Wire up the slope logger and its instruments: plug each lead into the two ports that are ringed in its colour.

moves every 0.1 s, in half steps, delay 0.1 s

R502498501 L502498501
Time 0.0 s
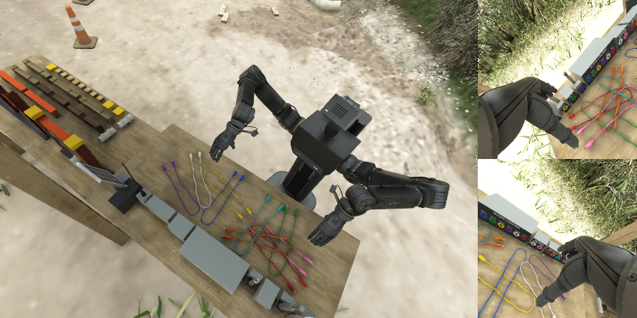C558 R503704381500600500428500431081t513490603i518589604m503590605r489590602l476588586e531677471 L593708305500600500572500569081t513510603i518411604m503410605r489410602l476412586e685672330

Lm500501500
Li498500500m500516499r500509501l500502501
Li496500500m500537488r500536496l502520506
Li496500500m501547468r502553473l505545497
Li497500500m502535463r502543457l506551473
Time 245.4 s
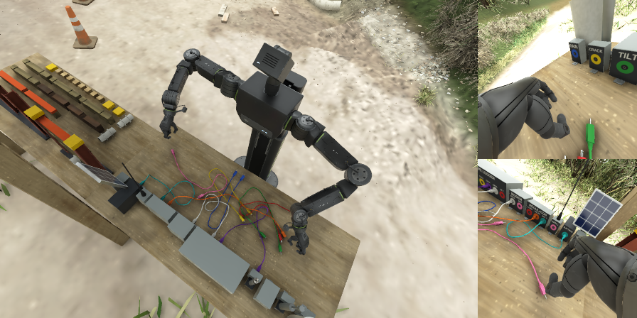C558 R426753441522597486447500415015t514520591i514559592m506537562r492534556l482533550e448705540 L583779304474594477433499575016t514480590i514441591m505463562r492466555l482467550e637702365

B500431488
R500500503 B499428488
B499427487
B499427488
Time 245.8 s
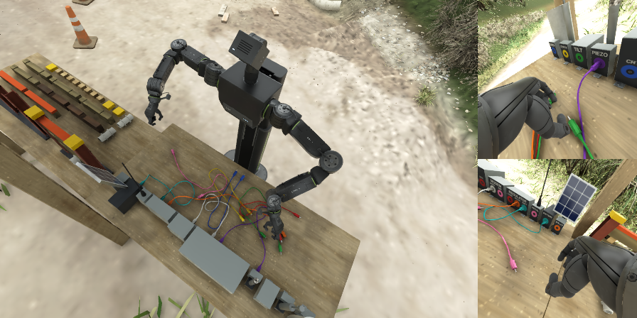C558 R402753464521597486444500417015t514520591i514559592m506537562r492534556l482533550e427705561 L554779321473594478436500577016t514480590i514441591m505463562r492466555l482467550e610702380

B500427487
B500428488
B500430488
B500432489
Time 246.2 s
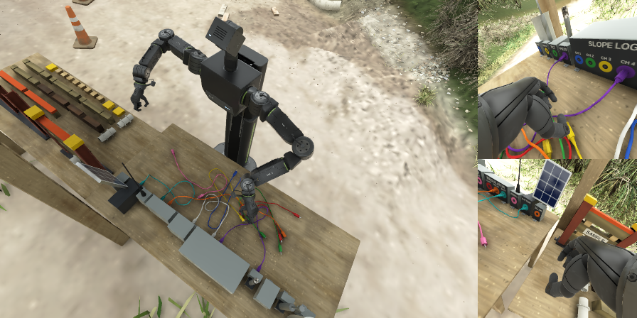C558 R378753487521597485442500419015t514520591i514559592m506537562r492534556l482533550e407705584 L525779339473594479439500579016t514480590i514441591m505463562r492466555l482467550e583702396

B500435489
B500439489
B499444490
B499449491
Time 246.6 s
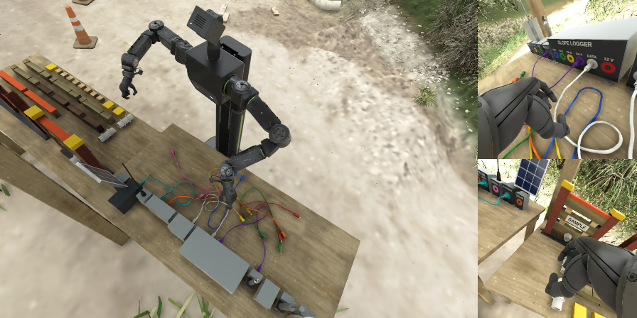C558 R358753508521597484439500421015t514520591i514559592m506537562r492534556l482533550e390705604 L500778356472594480441500581016t514480590i514441591m505463562r492466555l482467550e560702410

B500454492
B500461493
B500467495
B500474496
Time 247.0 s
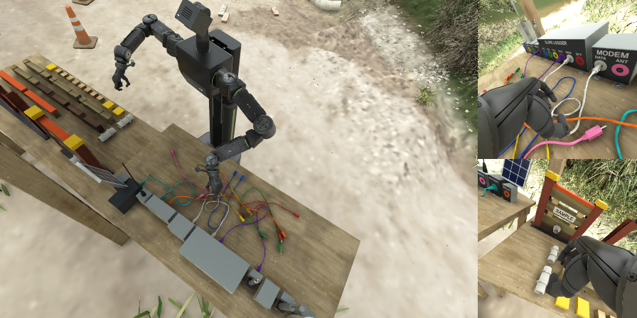C558 R345754522520597484437500422015t514520591i514559592m506537562r492534556l482533550e379705617 L484778367472594480443500582016t514480590i514441591m505463562r492466555l482467550e545702420

B501481497
B500489498
hold
hold
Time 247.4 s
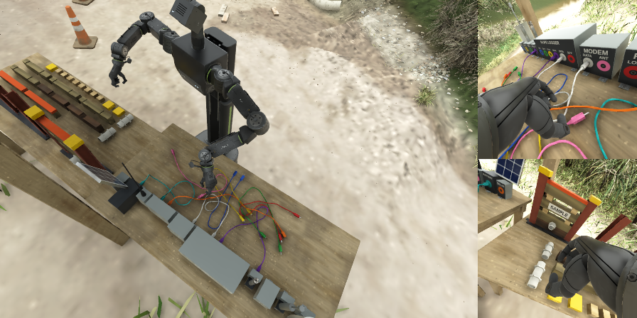C558 R341753527520597484437500422015t514520591i514559592m506537562r492534556l482533550e375705621 L479778371472594481443500582016t514480590i514441591m505463562r492466555l482467550e541702424

hold
hold
hold
L493508499
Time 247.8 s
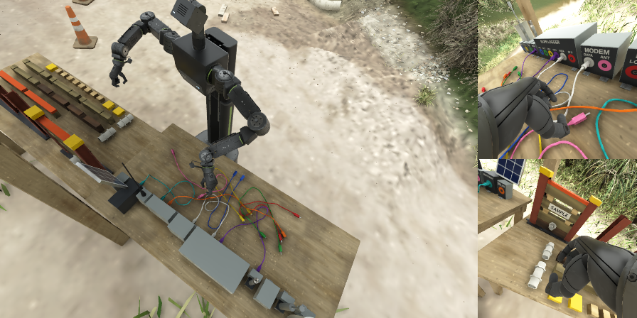C558 R342753526520597484437500422015t514520591i514559592m506537562r492534556l482533550e375705621 L480779370471594481443500582016t514480590i514441591m505463562r492466555l482467550e541702423

L487522497
L477548490
L471566488
L475568489498500499500
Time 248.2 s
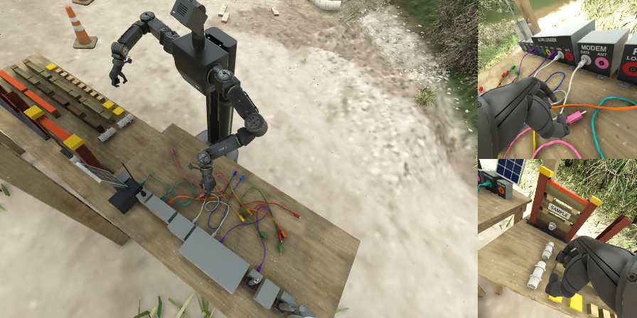C558 R342753526520597484437500422015t514520591i514559592m506537562r492534556l482533550e375705621 L477785369471594481443500582016t514480590i514441591m505463562r492466555l482467550e535704420

L484558494
L493546499
L500538503
L503528503
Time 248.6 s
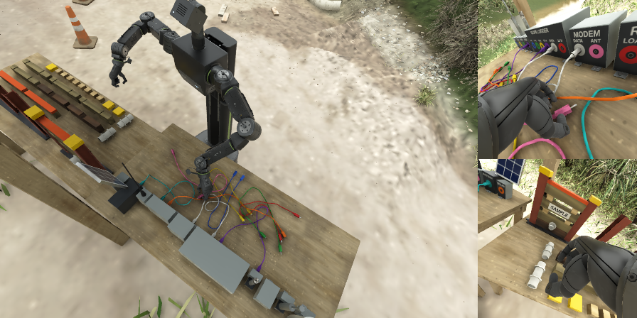C558 R342753526520597484437500422015t514520591i514559592m506537562r492534556l482533550e376705621 L475793368472594480443501582016t514480590i514441591m505463562r492466555l482467550e529707418

L500520503
L502512501
hold
L502502501
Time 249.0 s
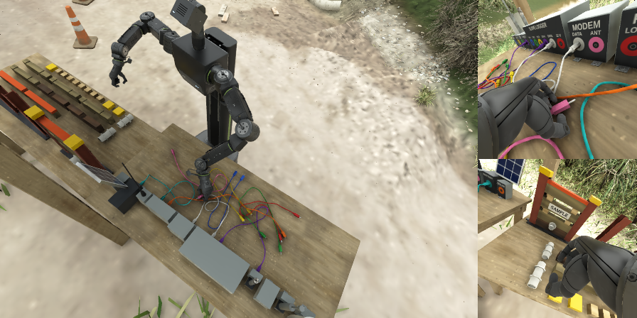C558 R342753526520597484437500422015t514520591i514559592m506537562r492534556l482533550e376705621 L475796368472594480443501582015t514480590i514441591m505463562r492466555l482467550e528708417

hold
Lt500495500i500504500
hold
Li500504500
Li500504501
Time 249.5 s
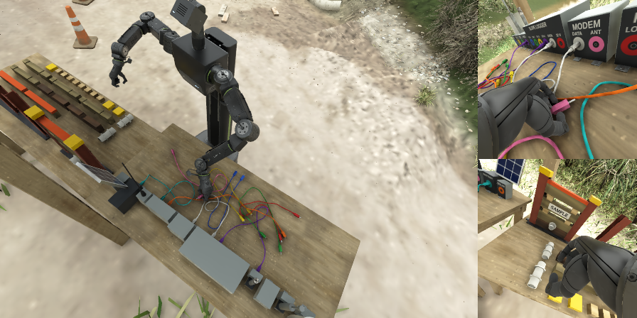C558 R342753526520597484437500422015t514520591i514559592m506537562r492534556l482533550e376705621 L475796368472594480443501582009t514476591i514445591m505463562r492466555l482467550e528708417

Lt500499500i500504501
Lt500498500i500505500
Lt501497500i501505500
Lt500501500
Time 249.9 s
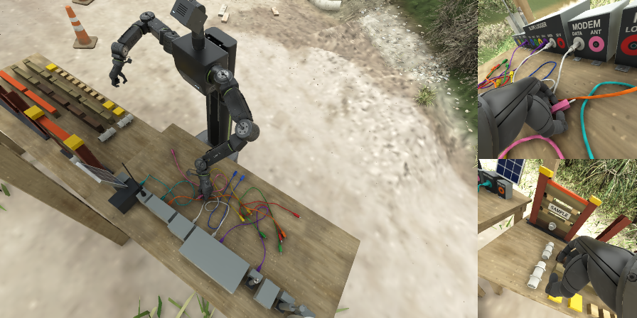C558 R342753526520597484437500422015t514520591i514559592m506537562r492534556l482533550e376705621 L475796368472594480443501582006t514474591i515449592m505463562r492466555l482467550e528708417

Lt501492496i502509495m500500499r500500499l500500499
Lt502482490i503517488m500500497r500500498l500500498
Lt504475485i505522483r500500497l501500498
Li504521484m500500497l501500498
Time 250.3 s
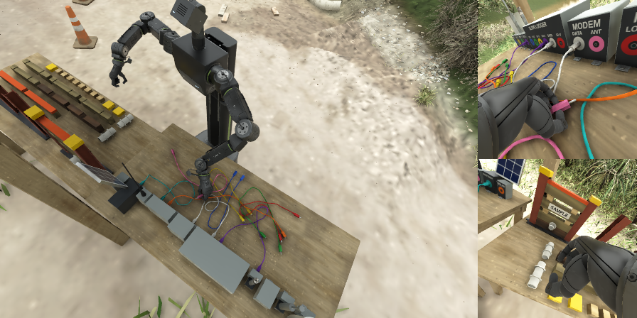C558 R342753526520597484437500422015t514520591i514559592m506537562r492534556l482533550e375705621 L475796368472594480443501582003t515473590i516451591m505463560r492466553l482467548e528708417

Lm500500497r500500498l501499498
L502500501t503477485i505522484r500500498
Lm500500497r500500498l500500498
hold
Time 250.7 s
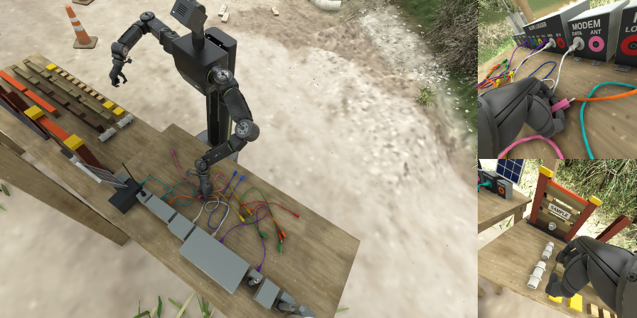C558 R342753526520597484437500422015t514520591i514559592m506537562r492534556l482533550e376705621 L475796368472594480443501582003t515472590i515450592m505463556r492466551l483467546e528708417

Lt503477485i505523483m500500498r500500498l500500498
Lt503477484m500500498r500500498
hold
hold
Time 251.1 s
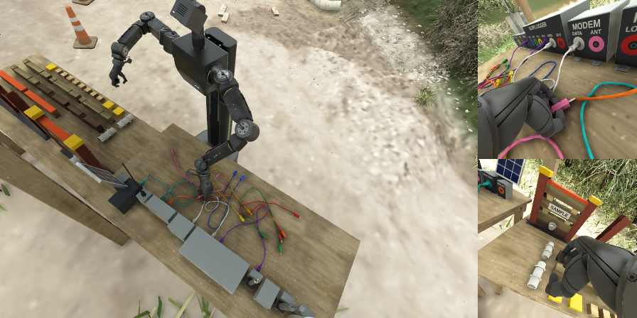C558 R342753526520597484437500422015t514520591i514559592m506537562r492534556l482533550e376705621 L475796368472594480443501582003t515472590i515450592m506463554r492466549l482467544e528708417

Lm500499499r499499499l500499499
hold
L500496500
L500488500
L500476500t503476484i505524482r500499499l500499499
L502460501
L502448501
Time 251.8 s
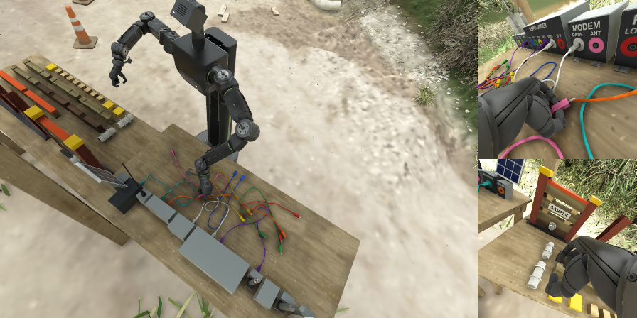C558 R342753526520597484437500422015t514520591i514559592m506537562r492534556l482533550e376705621 L475794368472594480443501582003t515472590i515450592m505462553r491465547l482465543e529707418

L502440501
L502442501
L502450501
L502464501
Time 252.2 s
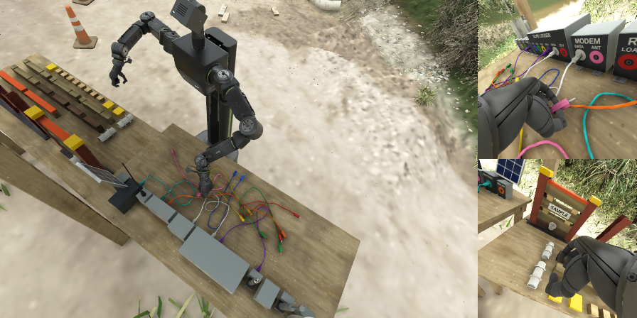C558 R342753526520597484437500422015t514520591i514559592m506537562r492534556l482533550e376705621 L475786368472594480443501582003t515472590i515450592m505462553r491465547l482465543e533705419

L502478501
hold
hold
hold
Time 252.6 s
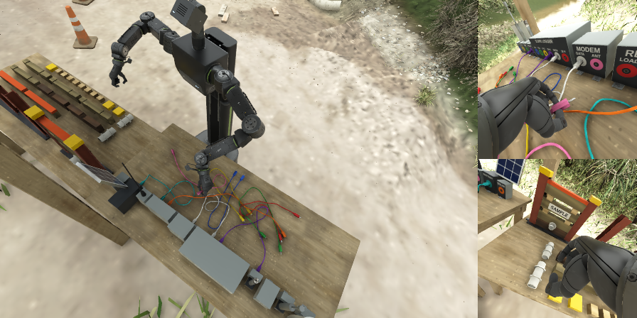C558 R342753526520597484437500422015t514520591i514559592m506537562r492534556l482533550e375705621 L475782368472594480443501582003t515472590i515450592m505462553r491465547l482465543e535704420

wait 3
L496494486504494501500
L489490470509484502500
L480484443513472503500
L475484425516462506500
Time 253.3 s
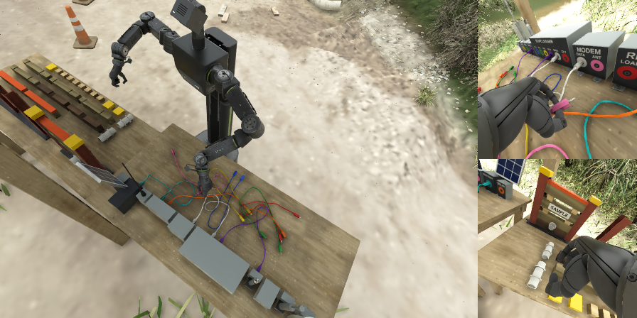C558 R342753526520597484437500422015t514520591i514559592m506537562r492534556l482533550e375705621 L474781365472594481440498580003t515472590i515450592m505462553r491465547l482465543e532704418

L470488416518458507500
L467500416516456509500
L468516430513462509500
L472530447509470508500
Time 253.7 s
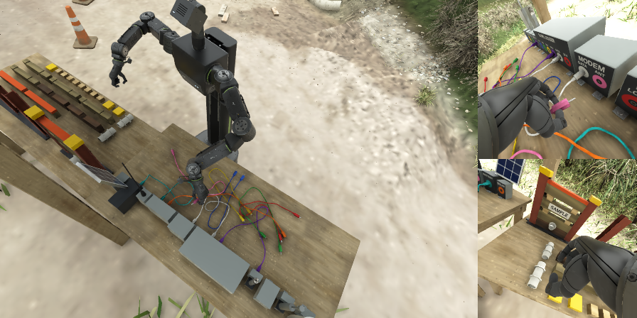C558 R342753526520597484437500422015t514520591i514559592m506537562r492534556l482533550e376705621 L469780352473595484424489564003t514472590i515450592m505462553r491465547l482465543e518705413

L479538463506480505500
L484534473
L489524480
L491514486
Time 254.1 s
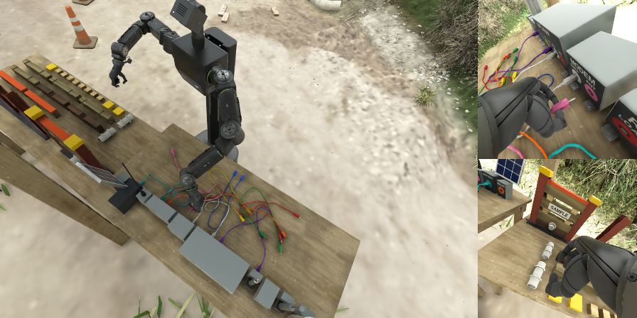C558 R342753526520597484437500422015t514520591i514559592m506537562r492534556l482533550e376705621 L466786346472595485418484555003t514472590i515450592m505462553r491465547l482465543e509709412

hold
L497500497
hold
hold
